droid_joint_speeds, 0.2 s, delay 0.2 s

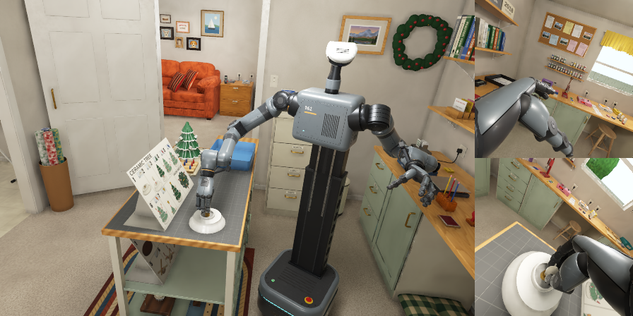R joints 16 51 -28 99 51 -52 2, 589 -281 82, -2 0 -100, 89 46 -2, 13, tips 17 31 123, 25 62 125, 6 60 124, -13 55 121. L joints -52 17 44 140 -112 28 -137, 369 420 338, 82 -33 -46, -47 -86 -22, 96, tips 17 13 122, 29 -106 123, 6 -107 125, -18 -107 121. Torso joints 799. Base. Camera 1453 449 836, -75 -51 -41, -58 81 5

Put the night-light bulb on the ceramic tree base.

[0.02, -0.75, 0.03, -0.17, -1.52, -1.06, 1.91, 1.00, 0.000, 0.000, 0.000, 0.000, 0.000, 0.000, 0.000, 0.000, 0.000, 0.000, 0.000, 0.000, -0.01, -0.01, 0.00, 0.01, 0.00, -0.01, 0.00, 0.00, 0.000, 0.000, 0.000, 0.000, 0.000, 0.000, 0.000, 0.000, 0.000, 0.000, 0.000, 0.000, 0.000, 0.000, 0.000, 0.00]
